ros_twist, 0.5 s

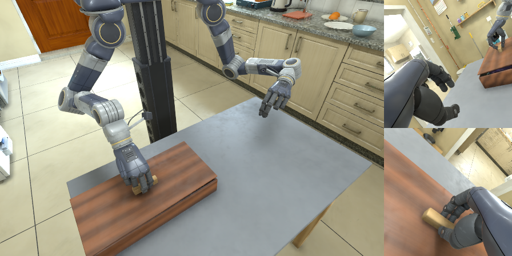R 447 -298 101, 6 -2 -100, 100 7 6, 12, tips 16 35 124, 25 61 125, 4 61 126, -10 43 56, -22 42 51. L 469 179 182, 19 -60 -78, -40 67 -62, 31, tips 15 -24 124, 24 -70 125, 6 -70 125, -10 -40 66, -21 -39 59. Base. Camera 868 -369 654, -65 39 -65, 53 85 -3

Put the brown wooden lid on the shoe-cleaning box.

right_twist: {linear: {x: 0.000, y: 0.000, z: -0.016}, angular: {x: 0.00, y: 0.00, z: 0.00}}
right_gripper: {position: 0.000}
right_thumb: {thumb_x: 0.000, thumb_y: 0.000, thumb_z: 0.000}
right_index: {index_x: 0.000, index_y: 0.000, index_z: 0.000}
right_middle: {middle_x: 0.000, middle_y: 0.000, middle_z: 0.000}
right_ring: {ring_x: 0.000, ring_y: 0.000, ring_z: 0.000}
right_little: {little_x: 0.000, little_y: 0.000, little_z: 0.000}
left_twist: {linear: {x: 0.000, y: 0.000, z: 0.000}, angular: {x: 0.00, y: 0.00, z: 0.00}}
left_gripper: {position: 0.031}
left_thumb: {thumb_x: 0.000, thumb_y: 0.000, thumb_z: 0.000}
left_index: {index_x: 0.000, index_y: 0.000, index_z: 0.000}
left_middle: {middle_x: 0.000, middle_y: 0.000, middle_z: 0.000}
left_ring: {ring_x: 0.000, ring_y: 0.000, ring_z: 0.000}
left_little: {little_x: 0.000, little_y: 0.000, little_z: 0.000}
cmd_vel: {linear: {x: 0.000, y: 0.000}, angular: {z: 0.000}}
